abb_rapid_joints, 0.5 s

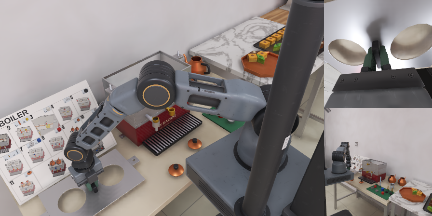R joints -55 66 72 0 43 48, 381 453 793, 0 0 -100, 11 -99 0, 14. Torso joints 544. Base. Camera -268 540 1604, 66 -40 -63, -55 -83 -5
MoveAbsJ [-54.7,65.7,71.5,-0.1,43.1,48.3], vmax, fine, tool0;
g_MoveTo 13.8;
Set_torso [543.6];
Set_base [0.0,0.0,0.0];

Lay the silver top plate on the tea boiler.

MoveAbsJ [-54.1,48.2,77.1,0.0,55.0,47.7], vmax, fine, tool0;
g_MoveTo 0.0;
